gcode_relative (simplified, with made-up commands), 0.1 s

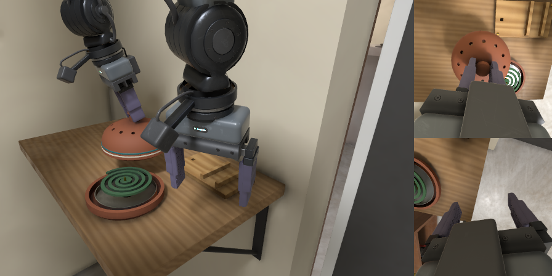R 482 -169 118, 16 7 -98, 42 -91 0, 94. L 526 123 145, 34 -5 -94, -16 -99 0, 29. Base. Camera 243 -406 335, 64 66 -39, 73 -68 3

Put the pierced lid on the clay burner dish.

T2 G91 G1 X-14.0 Y-15.7 Z2.6 A0.1 B0.0 C-1.4 S0.2
